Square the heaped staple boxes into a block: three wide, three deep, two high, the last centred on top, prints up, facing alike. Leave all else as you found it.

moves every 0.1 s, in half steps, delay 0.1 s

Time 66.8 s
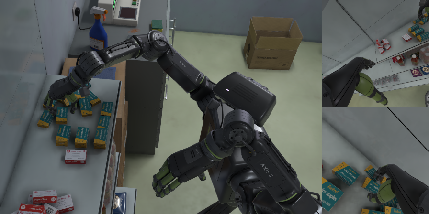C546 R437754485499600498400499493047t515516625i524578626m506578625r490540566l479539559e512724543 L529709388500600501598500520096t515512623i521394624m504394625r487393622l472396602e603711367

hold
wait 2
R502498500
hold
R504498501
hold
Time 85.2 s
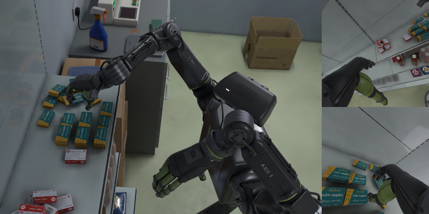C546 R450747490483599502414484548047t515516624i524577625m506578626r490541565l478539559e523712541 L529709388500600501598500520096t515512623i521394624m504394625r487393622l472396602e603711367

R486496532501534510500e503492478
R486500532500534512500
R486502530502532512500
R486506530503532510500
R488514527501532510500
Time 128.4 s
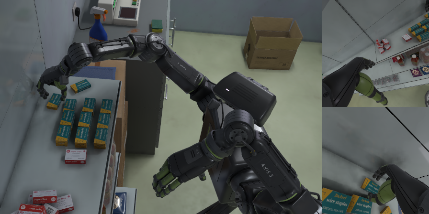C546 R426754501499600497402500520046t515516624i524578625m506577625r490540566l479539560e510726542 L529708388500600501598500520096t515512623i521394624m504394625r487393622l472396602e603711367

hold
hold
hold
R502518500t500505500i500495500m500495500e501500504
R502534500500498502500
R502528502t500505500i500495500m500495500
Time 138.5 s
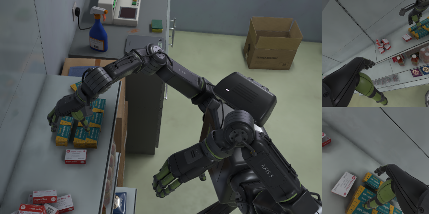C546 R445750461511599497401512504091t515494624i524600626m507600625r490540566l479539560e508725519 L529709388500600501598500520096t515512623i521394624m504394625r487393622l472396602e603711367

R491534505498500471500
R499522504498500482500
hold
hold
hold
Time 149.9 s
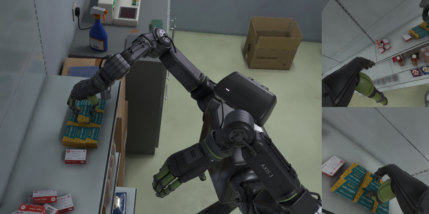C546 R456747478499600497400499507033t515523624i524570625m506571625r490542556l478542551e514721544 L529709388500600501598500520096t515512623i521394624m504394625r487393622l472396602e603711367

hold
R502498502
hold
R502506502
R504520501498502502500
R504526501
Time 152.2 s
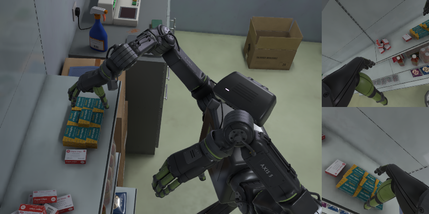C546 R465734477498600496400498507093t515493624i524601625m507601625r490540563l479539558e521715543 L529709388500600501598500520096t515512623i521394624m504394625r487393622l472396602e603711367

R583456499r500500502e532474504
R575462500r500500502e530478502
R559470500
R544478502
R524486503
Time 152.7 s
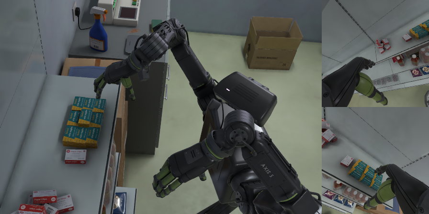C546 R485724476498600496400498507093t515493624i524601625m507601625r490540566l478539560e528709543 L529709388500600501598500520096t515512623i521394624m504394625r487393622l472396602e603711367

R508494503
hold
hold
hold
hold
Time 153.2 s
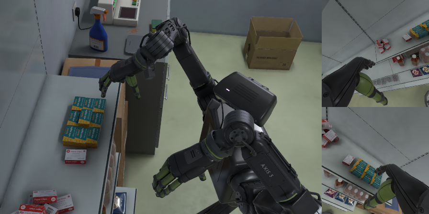C546 R486723476498600497400498507093t515493624i524601625m507601625r490540566l478539560e528709543 L529709388500600501598500520096t515512623i521394624m504394625r487393622l472396602e603711367

hold
hold
hold
hold
hold
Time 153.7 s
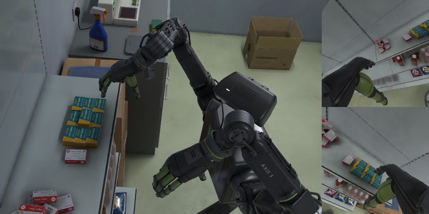C546 R486723476498600497400499507093t515493624i524601625m507601625r490540566l478539560e528709543 L529709388500600501598500520096t515512623i521394624m504394625r487393622l472396602e603711367

hold
hold
hold
hold
hold
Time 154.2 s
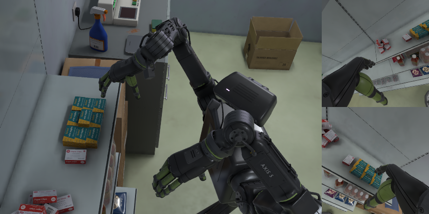C546 R486723476498600497400499507093t515493624i524601625m507601625r490540566l478539560e528709543 L529709388500600501598500520096t515512623i521394624m504394625r487393622l472396602e603711367

done
